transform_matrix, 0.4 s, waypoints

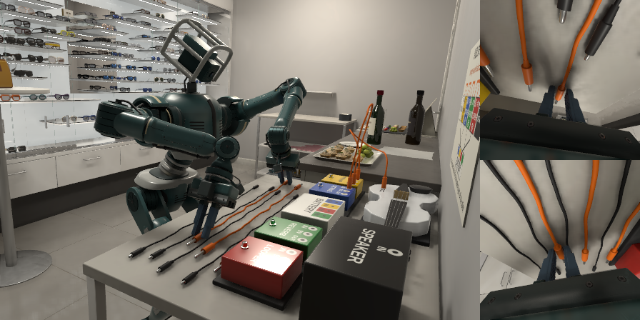R 516 -413 837, 9 -49 -86, 98 18 0, 16. L 412 126 835, -8 48 -87, -98 -17 -1, 20. Base. Camera 1044 -934 1179, -61 76 -22, 77 64 4
right matrix: -0.153 0.984 0.091 0.516 0.851 0.178 -0.495 -0.413 -0.503 0.002 -0.864 0.837; gripper: 0.016
left matrix: 0.154 -0.985 -0.080 0.412 -0.858 -0.174 0.483 0.126 -0.490 -0.006 -0.872 0.835; gripper: 0.020
base: 0.000 0.000 0.000

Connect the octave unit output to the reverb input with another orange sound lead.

right matrix: -0.157 0.984 0.081 0.514 0.852 0.177 -0.494 -0.413 -0.500 -0.008 -0.866 0.833; gripper: 0.000
left matrix: 0.154 -0.985 -0.080 0.412 -0.858 -0.174 0.483 0.126 -0.490 -0.006 -0.872 0.833; gripper: 0.000
